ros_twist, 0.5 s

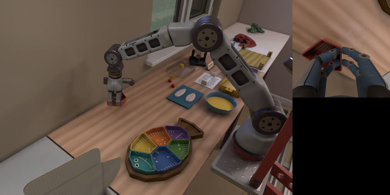R 900 257 96, 1 -2 -100, -57 82 -2, 0, tips 18 -7 146, 18 6 146, -18 6 146, -18 -8 146. Base. Camera 301 889 752, 45 -68 -58, -79 -60 8

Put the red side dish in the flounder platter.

twist: {linear: {x: -0.199, y: -0.100, z: 0.007}, angular: {x: -0.02, y: -0.02, z: -1.20}}
gripper: {position: 0.000}
thumb: {thumb_x: 0.000, thumb_y: 0.000, thumb_z: 0.000}
index: {index_x: 0.000, index_y: 0.000, index_z: 0.000}
middle: {middle_x: 0.000, middle_y: 0.000, middle_z: 0.000}
ring: {ring_x: 0.000, ring_y: 0.000, ring_z: 0.000}
cmd_vel: {linear: {x: 0.000, y: 0.000}, angular: {z: 0.000}}
